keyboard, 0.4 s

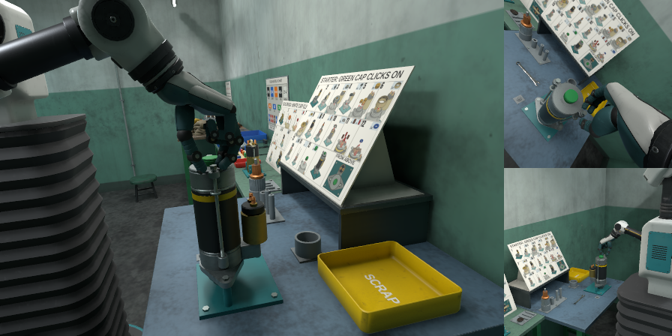R -71 109 463, 2 100 -2, 86 -1 52, 17, tips 15 32 124, 24 64 125, 6 63 125, -10 41 61, -22 40 56. Base. Camera 361, -2 25 97, 100 7 0

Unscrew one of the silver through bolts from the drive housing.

> a1 w2 i1 e39 x1 index 1 -1 1 ring 0 0 2 little 0 0 1
